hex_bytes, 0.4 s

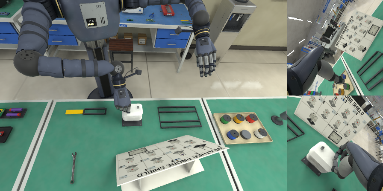R -44 627 369, 0 100 0, 30 0 -95, 0, tips 15 35 106, 19 55 108, 7 45 63, -10 43 56, -22 42 51. L 301 416 477, 28 90 -33, 15 30 94, 92, tips 15 6 124, 21 -101 125, 4 -100 126, -12 -101 122, -27 -97 106. Camera 763, 6 80 59, 100 -8 0

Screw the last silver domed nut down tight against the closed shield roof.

800800800800800800F737C971D8667D48DB8848008008008008008008008008008008008008008008000CD800800800800800800800800800800800800800800800
